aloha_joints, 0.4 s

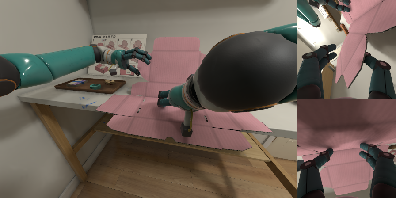R joints 88 40 -90 124 11 -88 20, 489 -13 821, 78 15 -61, -11 99 10, 66, tips 0 -42 146, 12 41 146, -12 41 146. L joints 63 35 -10 58 -64 85 62, 599 112 919, -1 -98 -18, 60 14 -79, 50, tips 0 34 145, 12 -33 146, -12 -33 146. Torso joints 426. Base. Head 12 28. Camera 190 19 988, 86 18 -47, 21 -98 0
[1.099, 0.614, -0.183, 1.011, -1.124, 1.480, 1.085, 0.40, 0.000, 0.034, 0.145, 0.012, -0.033, 0.146, -0.012, -0.033, 0.146, 1.533, 0.691, -1.572, 2.158, 0.199, -1.532, 0.348, 0.52, 0.000, -0.042, 0.146, 0.012, 0.041, 0.146, -0.012, 0.041, 0.146, 0.426, 0.000, 0.000, 0.000, 0.210, 0.487]

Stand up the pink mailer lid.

[1.058, 0.678, -0.183, 1.222, -1.152, 1.554, 0.979, 0.54, 0.000, 0.045, 0.146, 0.012, -0.041, 0.147, -0.012, -0.041, 0.147, 1.523, 0.691, -1.578, 2.144, 0.204, -1.508, 0.350, 0.52, 0.000, -0.042, 0.146, 0.012, 0.042, 0.147, -0.012, 0.041, 0.146, 0.426, 0.000, 0.000, 0.000, 0.211, 0.486]
